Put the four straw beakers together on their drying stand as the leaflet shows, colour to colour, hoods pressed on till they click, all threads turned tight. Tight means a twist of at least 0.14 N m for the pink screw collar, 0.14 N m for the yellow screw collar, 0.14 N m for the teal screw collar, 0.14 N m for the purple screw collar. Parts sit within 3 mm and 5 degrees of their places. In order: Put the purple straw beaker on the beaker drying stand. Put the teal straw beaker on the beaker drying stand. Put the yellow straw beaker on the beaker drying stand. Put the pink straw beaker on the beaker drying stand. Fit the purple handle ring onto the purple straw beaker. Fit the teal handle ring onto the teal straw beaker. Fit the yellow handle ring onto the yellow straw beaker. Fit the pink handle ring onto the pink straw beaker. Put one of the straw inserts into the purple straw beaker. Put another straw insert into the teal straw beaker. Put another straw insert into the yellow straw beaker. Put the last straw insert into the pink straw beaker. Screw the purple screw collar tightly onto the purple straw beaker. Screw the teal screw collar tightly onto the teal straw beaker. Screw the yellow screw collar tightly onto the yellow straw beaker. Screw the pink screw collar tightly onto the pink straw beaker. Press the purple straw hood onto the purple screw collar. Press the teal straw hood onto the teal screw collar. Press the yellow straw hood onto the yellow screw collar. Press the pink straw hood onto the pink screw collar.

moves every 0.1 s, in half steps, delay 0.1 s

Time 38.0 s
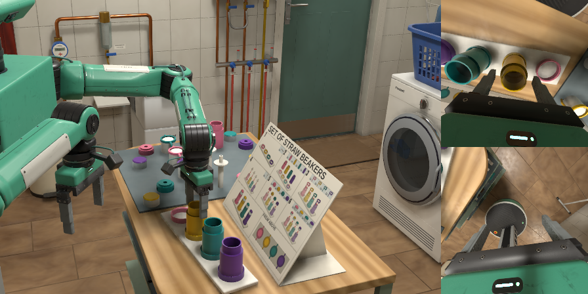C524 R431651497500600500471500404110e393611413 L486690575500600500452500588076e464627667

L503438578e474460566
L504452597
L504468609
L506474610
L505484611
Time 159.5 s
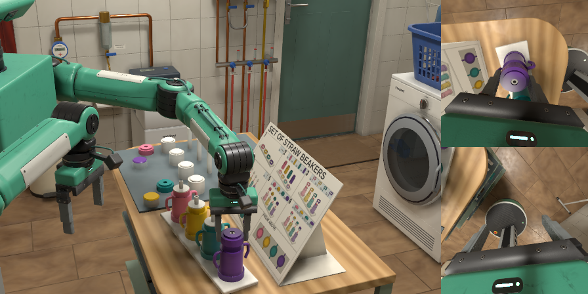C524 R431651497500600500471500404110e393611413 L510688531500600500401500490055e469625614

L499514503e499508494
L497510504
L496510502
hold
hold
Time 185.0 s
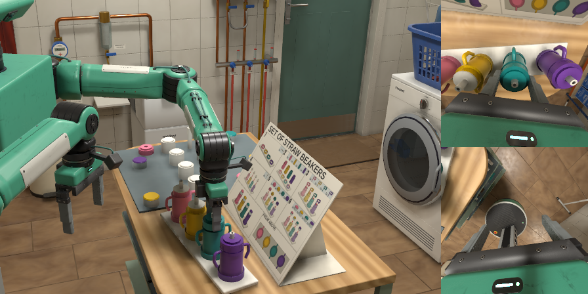C524 R431651497501600500471500404110e393611414 L498691553500600500516500401056e470623641

L497510504500616500500
L497510504500616500500
L497510504500600500500e500504500
L496510502500580500500e500500496
L496506502500548500500
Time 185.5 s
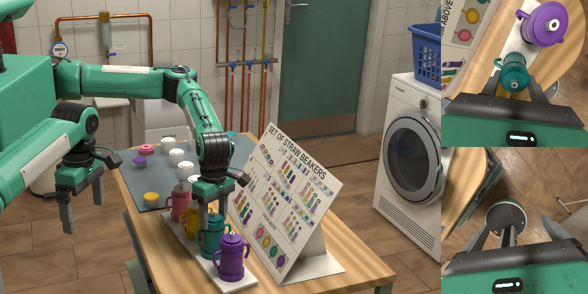C524 R431651497501600500471500404110e393611414 L498691553500600499421500439056e470623642

L496502502
L497500504
hold
hold
L496500502500500500512
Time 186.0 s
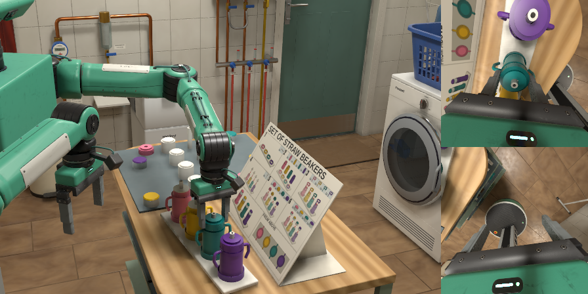C524 R431651497500600500471500404110e392611413 L498691553500600499413499450056e470623642

hold
hold
hold
L497498504500492500500
L499498503500474500500
L499496503500450500500
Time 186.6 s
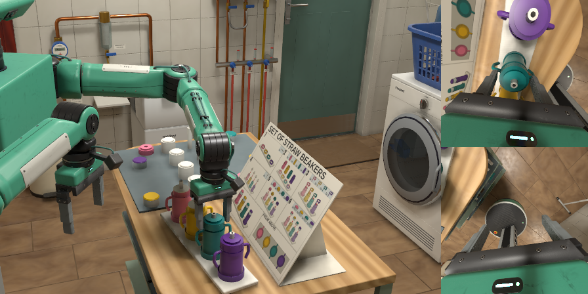C524 R431651497500600500471500404110e392611413 L498691553500600499414499449068e470623642

L498494501500424500500
L498492501500404500500e500496500
L498490501498388501500e502492495
L499486503500382500500e500494500
L499484503500378500500e499496498
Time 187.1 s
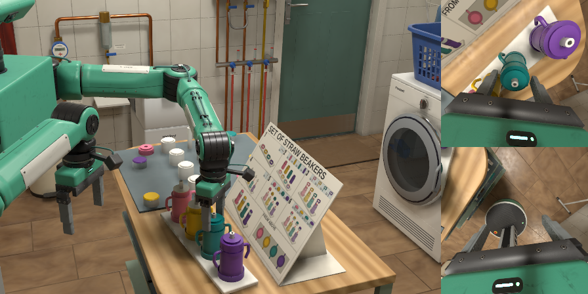C524 R431651497500600500471500404110e393611413 L498689553500600499478499402068e470622642

Re503502501 L497490504500378500500e501500497
L498486501500378500500e501494493
L498494501500378500500e501502497
L500490500500378500500
L497498504498380501500
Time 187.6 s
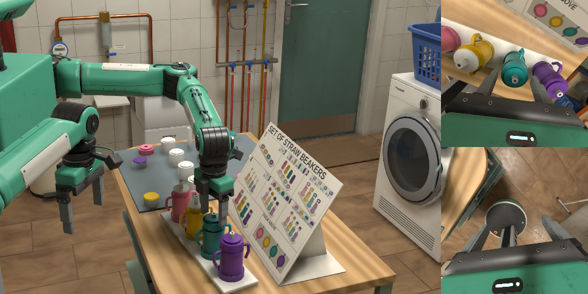C524 R431651497501600500471500404110e393611413 L499687553501600500570499428068e470621642

L499492503498380501500e499496498
L497498504500380500500e501496493
L496498502500378500500
L496504502500380500500
L499498503498378501500e501500497
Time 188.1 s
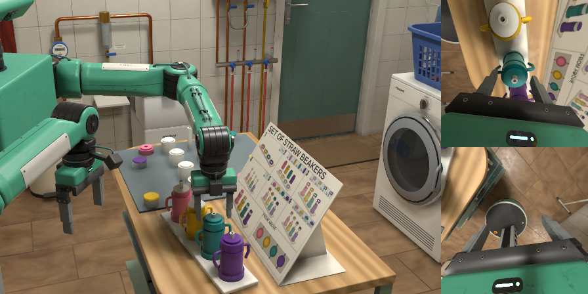C524 R431651497500600500471500404110e393611413 L498687553501600501596499528068e470621641

L499498503498378501500
L496496502500378500500
L496498502500380500500
L498498501500380500500e500504496
L499498503498388501500
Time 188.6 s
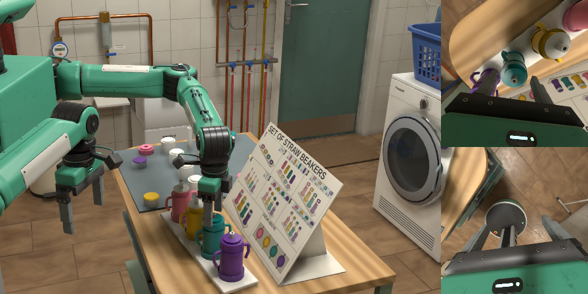C524 R431651497501600500471500404110e393612414 L498687553500600501520499598068e470622641

L498498501498404501500e500498500
L496502502500434500500
L498496501500468500500
hold
L497498504500500500500
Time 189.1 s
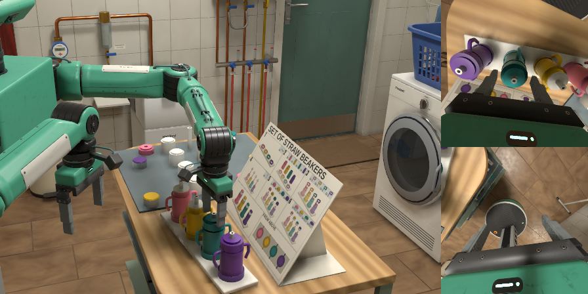C524 R431651497501600500471500404110e393612414 L498686553499600500451499587068e470622641

hold
hold
L498498501499500498460
L498498501499500498460
L499498503500500500460
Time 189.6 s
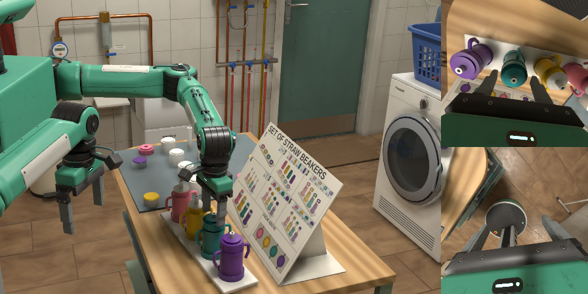C524 R431651497500600500471500404110e393612414 L498687553499600500451499587051e470622641

L499498503500500500460
L499498503500500500490
L497498504500500500490
L497504504500500500490
L496514502
L499522503
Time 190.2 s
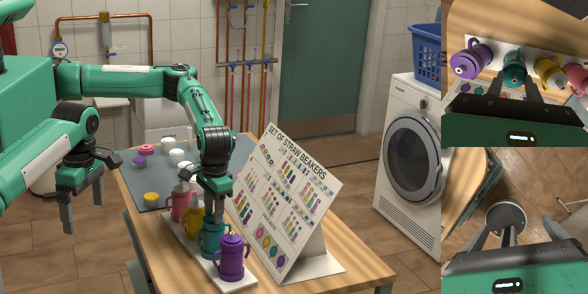C524 R431651497500600500471500404110e393612414 L498687553499600501451499587043e470622641

L499530503
L499534503500510500500
L497532504501526502500
L497532504501550502500
L498532505500576500500e499514498
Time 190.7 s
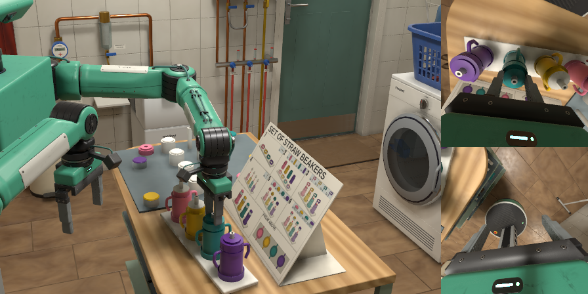C524 R431651497501600500471500404110e393612414 L498687553500600501461499592043e470623641

L498532505500596500500e500510500
L498532505500610500500e500508500
L497532504503618501500e500514496
L500532504503620501500e500510496
L498532505503620501500e499514498
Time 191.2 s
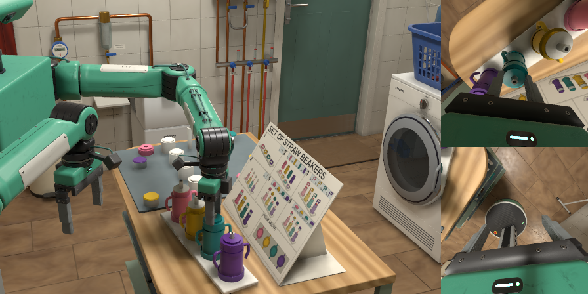C524 R431651497501600500471500404110e393611414 L498687553500600501550499587043e470622641

L498532505502620499500e500514500
L500532504502622499500e499514498
L500532504502620499500e499512498
L500532504502620499500e499512498
L499532503501622497500e500510500
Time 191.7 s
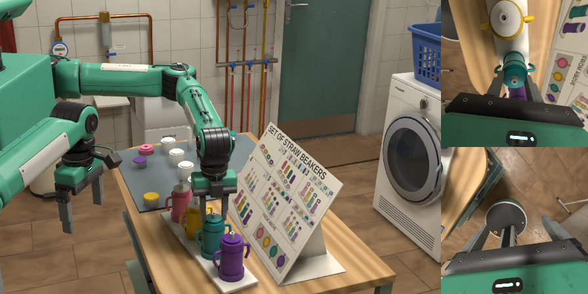C524 R431651497501600500471500404110e393611413 L499688553500600500600500498043e470622641

L499532503501620497500
L499532503501622497500
L499532503501612497500e499516498
L499532503499596498500e500508500
L499532503499572498500e498510505
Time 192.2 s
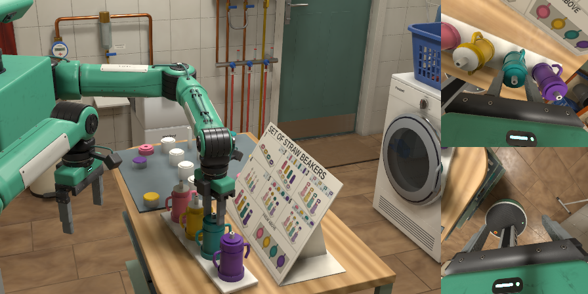C524 R431651497501600500471500404110e393611413 L499688553500600500551500414043e470621641

L499532503499546498500
L499532503499528498500
L497532504497524499500
L497532504497524499500
L498532501500524500500
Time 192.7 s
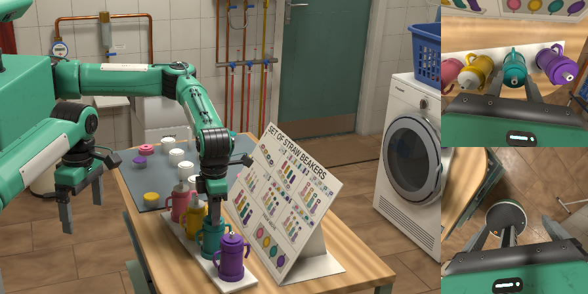C524 R431651497501600500471500404110e393612414 L499688553501600500520500402043e470621641

L498532501500520500500
L497532504498514501500
L497532504497510499500
L497532504498510501500
L497532504498510501500
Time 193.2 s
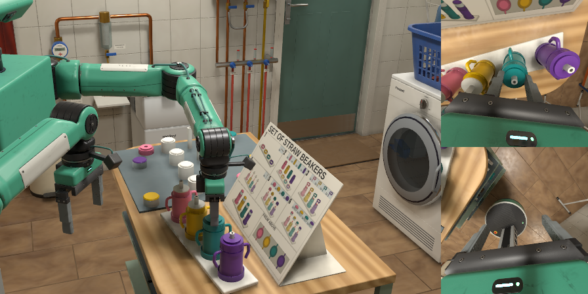C524 R431651497501600500471500404110e393612414 L499688553501600500505500400043e470621641

L497532504498508501500
L496532502498508501500
L496532502498510501500
L496532502498510501500
L501500502500496500500
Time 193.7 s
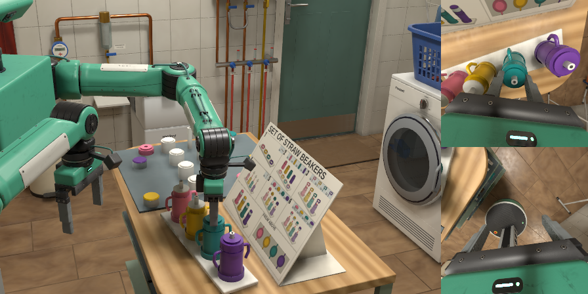C524 R431651497501600500471500404110e393612414 L499688553501600500498500400043e470621641

L501500502500494500500
hold
hold
hold
hold
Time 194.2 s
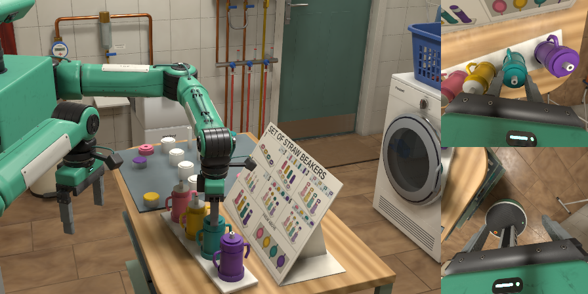C524 R431651497500600500471500404110e393612414 L499688553500600500500500400043e470621641

hold
L499500503500496500500
L499500503500494500500
L499500503500492500500
L499500503500494500500
L497500504500496500500
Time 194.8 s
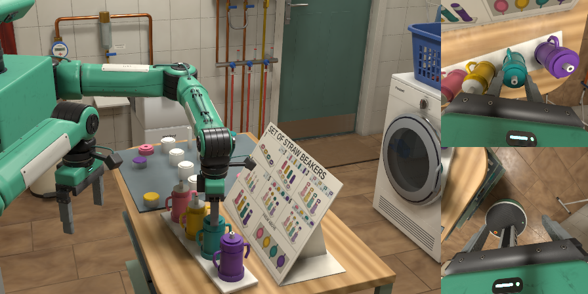C524 R431651497500600500471500404110e393611414 L499688553500600500504500400043e470621641

hold
hold
hold
L499500503500500500533
hold
hold
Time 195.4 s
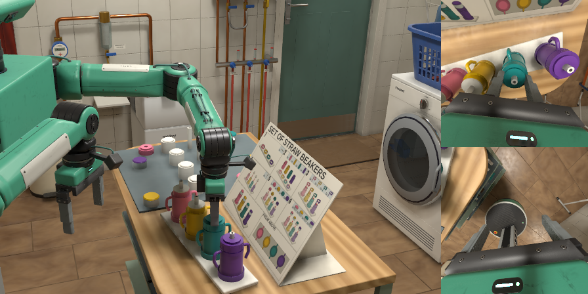C524 R431651497500600500471500404110e393611414 L499688553500600500505500400051e470621642

hold
L496490502
L496472505
L495454521500494500500
L494440548500486500500
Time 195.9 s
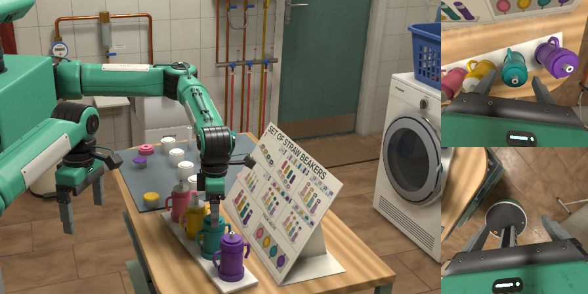C524 R431651497500600500471500404110e393611414 L499685554500600500505500400076e470619643

L490440575500478500500e488462570
L489452599500472500500
L489466610500468500500
L491478616500464500500
L496488616500460500500
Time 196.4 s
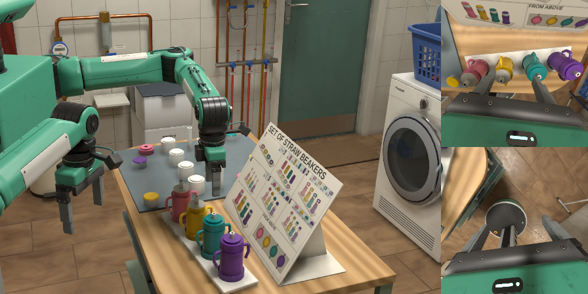C524 R431651497500600500471500404110e393612413 L497672576501600500528499404076e464613666

L499492618500454500500e459496592
L502494619501450502500e453492591
L506498617501448502500
L509502615500446500500
L513504618500440500500
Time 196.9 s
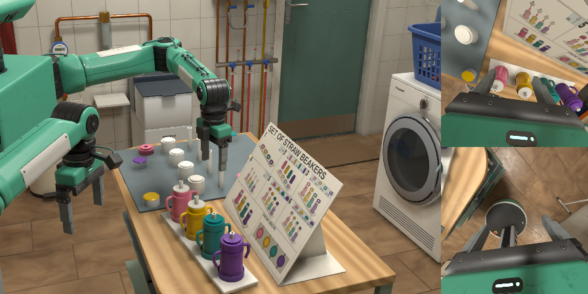C524 R431651497500600500471500404110e392612413 L498671606501600500566500425076e452613690

L516502616500438500500e450502563
L522504613500436500500e452500555
L525506611500436500500e458504545
L528510612501436502500e462508539
L531510610500438500500e467506531
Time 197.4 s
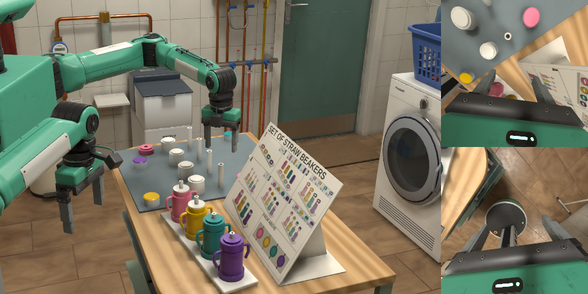C524 R431651497501600500471500404110e393612413 L503672633501600500594499467076e441613703

L533510609500440500500
L537512607500444500500
L540516605500446500500
L546520603500450500500
L547522602500454500500e504508498
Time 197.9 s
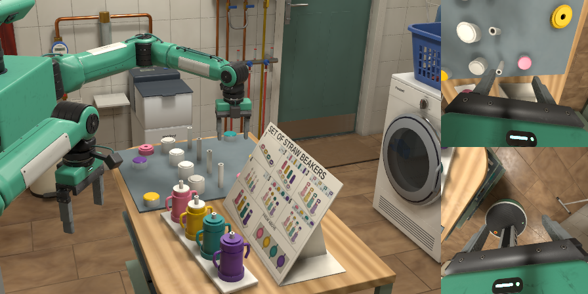C524 R431651497501600500471500404110e393612414 L513676661500600500598500520076e433616710

L549528596502458499500e511508492
L553532594501462497500e521512484
L552542590501466497500e527518479
L552550585500470500500e535522468
L546558569502476499500
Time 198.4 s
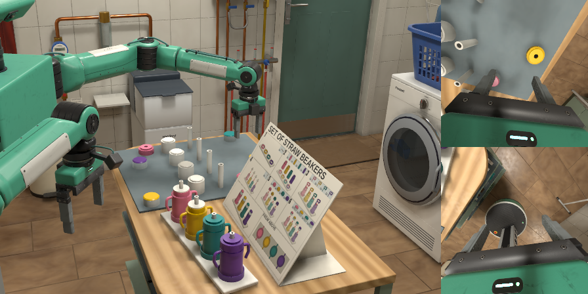C524 R431651498500600500471500404110e393612413 L528686689500600500582500557076e438620706

L534566552502484499500
L520560530501490497500
L511546512
L504526503
L499510498
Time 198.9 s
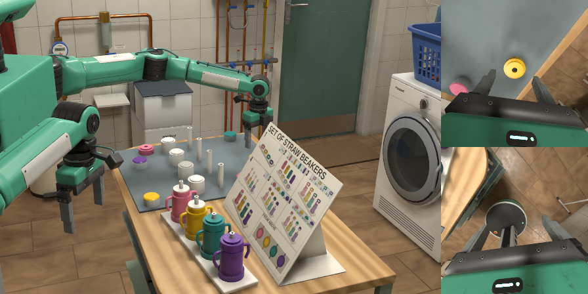C524 R431651498500600500471500404110e393611413 L534701699500600500575500566076e443627701

hold
hold
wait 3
L498498496
L497496495
hold
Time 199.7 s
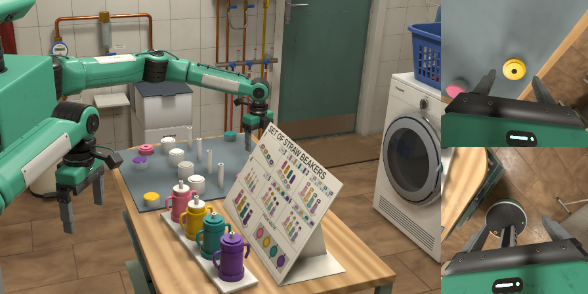C524 R431651497500600500471500404110e393611413 L534701699500600500575500566076e443627701

hold
hold
L500508500
L500518500
L500532500
L498540501
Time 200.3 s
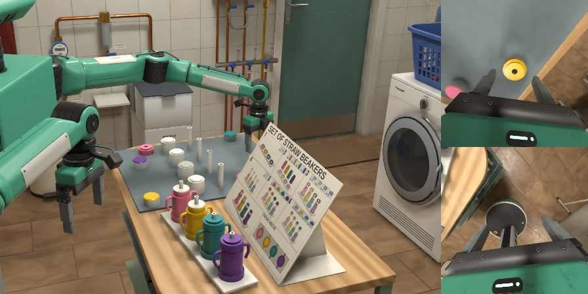C524 R431651497500600500471500404110e393611413 L535704698500600500575500566076e443629700

L497540499
L497534499
L499524498
L497516499
L497506499
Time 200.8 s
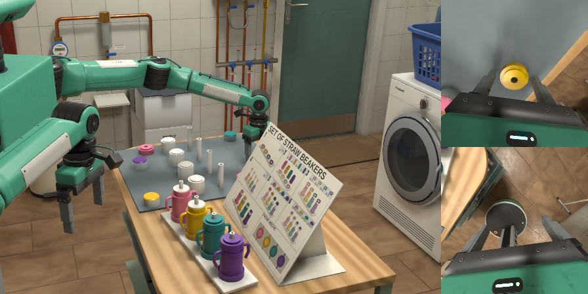C524 R431651497500600500471500404110e393611413 L535713698500600500576500566076e444633698

hold
hold
L497498499500500500460
L497498499500500500460
L497498499500500500460
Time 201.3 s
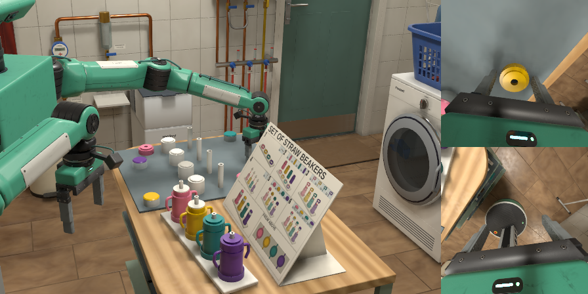C524 R431651497500600500471500404110e393611413 L535714698500600500575500566057e444633698

L499498498500500500490
L497488499500500500490e511490494
L497472499500500500490
L497444499
L496416497
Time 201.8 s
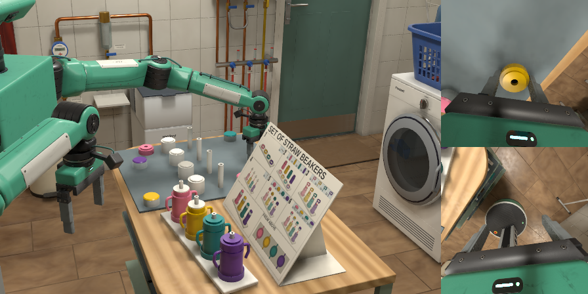C524 R431651497500600500471500404110e393612413 L535711698500600500576500565056e444630699

L492398489500496500500
L486394469500488500500
L475406445501480502500e488456516
L468418424501474502500
L462434412498466501500
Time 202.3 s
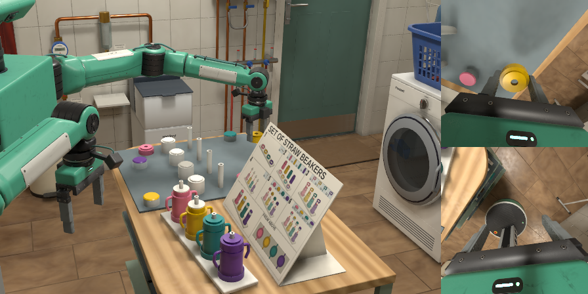C524 R431651498500600500471500404110e393612413 L532686690500600501568499573056e439619705

L460448404498460501500
L458460400498454501500
L456466392498448501500e508484494
L456472392498444501500e512484489
L457476389498438501500e519482481
